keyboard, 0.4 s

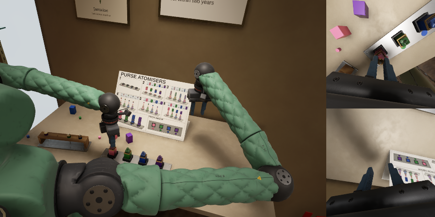R 203 606 915, 0 100 0, -99 0 -16, 40. L -186 702 777, 0 100 0, 42 0 -91, 16. Base. Camera 1638, 3 54 84, 100 -6 0

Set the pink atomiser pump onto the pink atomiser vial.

L> e44 x8
